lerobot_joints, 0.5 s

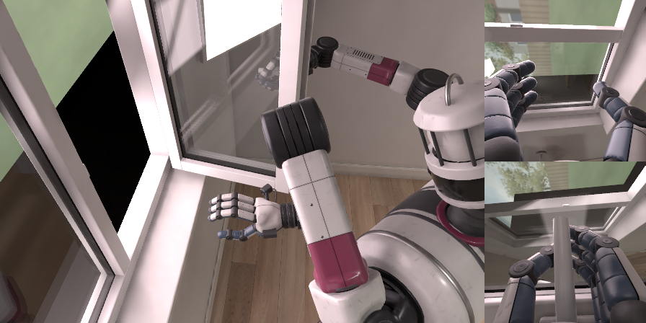R joints 93 33 93 57 -3 -63 96, 667 -69 1367, 5 100 0, 0 0 -100, 0, tips 0 -8 145, 23 4 147, 0 9 148, -23 3 147. L joints 141 -6 33 139 82 99 -8, 426 270 1237, 60 79 -12, -11 -7 -99, 76, tips 0 48 145, 23 -46 147, 0 -46 147, -23 -46 147. Torso joints 338. Camera -41 527 1986, 57 -40 -72, -61 -79 -4
{"right_j1.pos": 92.8, "right_j2.pos": 32.8, "right_j3.pos": 93.1, "right_j4.pos": 56.6, "right_j5.pos": -3.0, "right_j6.pos": -63.5, "right_j7.pos": 95.9, "right_grip.pos": 0, "right_thumb_x.pos": 0.0, "right_thumb_y.pos": -7.9, "right_thumb_z.pos": 145.2, "right_index_x.pos": 23.0, "right_index_y.pos": 3.5, "right_index_z.pos": 146.6, "right_middle_x.pos": 0.0, "right_middle_y.pos": 8.8, "right_middle_z.pos": 148.3, "right_ring_x.pos": -23.0, "right_ring_y.pos": 3.2, "right_ring_z.pos": 146.8, "left_j1.pos": 140.5, "left_j2.pos": -6.4, "left_j3.pos": 33.2, "left_j4.pos": 139.3, "left_j5.pos": 82.3, "left_j6.pos": 98.6, "left_j7.pos": -8.5, "left_grip.pos": 60, "left_thumb_x.pos": 0.0, "left_thumb_y.pos": 47.6, "left_thumb_z.pos": 144.9, "left_index_x.pos": 23.0, "left_index_y.pos": -46.2, "left_index_z.pos": 146.6, "left_middle_x.pos": 0.0, "left_middle_y.pos": -46.2, "left_middle_z.pos": 146.6, "left_ring_x.pos": -23.0, "left_ring_y.pos": -46.2, "left_ring_z.pos": 146.6, "t1.pos": 337.6}

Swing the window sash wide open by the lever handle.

{"right_j1.pos": 92.9, "right_j2.pos": 32.8, "right_j3.pos": 93.1, "right_j4.pos": 55.6, "right_j5.pos": -2.9, "right_j6.pos": -64.5, "right_j7.pos": 95.8, "right_grip.pos": 44, "right_thumb_x.pos": 0.0, "right_thumb_y.pos": -37.2, "right_thumb_z.pos": 144.7, "right_index_x.pos": 23.0, "right_index_y.pos": 34.6, "right_index_z.pos": 146.6, "right_middle_x.pos": 0.0, "right_middle_y.pos": 35.7, "right_middle_z.pos": 147.3, "right_ring_x.pos": -23.0, "right_ring_y.pos": 34.0, "right_ring_z.pos": 146.8, "left_j1.pos": 140.5, "left_j2.pos": -6.4, "left_j3.pos": 33.2, "left_j4.pos": 139.3, "left_j5.pos": 82.3, "left_j6.pos": 98.6, "left_j7.pos": -8.5, "left_grip.pos": 61, "left_thumb_x.pos": 0.0, "left_thumb_y.pos": 48.0, "left_thumb_z.pos": 144.9, "left_index_x.pos": 23.0, "left_index_y.pos": -45.8, "left_index_z.pos": 146.6, "left_middle_x.pos": 0.0, "left_middle_y.pos": -45.9, "left_middle_z.pos": 146.6, "left_ring_x.pos": -23.0, "left_ring_y.pos": -45.8, "left_ring_z.pos": 146.6, "t1.pos": 337.6}
